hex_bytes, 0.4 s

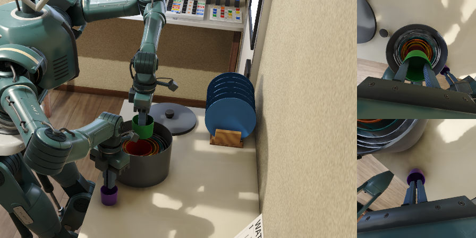R -122 1007 1132, 0 100 0, 82 1 -57, 6. L -37 899 1295, 0 100 0, -8 0 -100, 39. Base. Camera 1081, 5 56 83, 100 -8 0

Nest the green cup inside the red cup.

8227FA7AC7EF7FE83DEDD80379D8068087FB7E79D9800800800
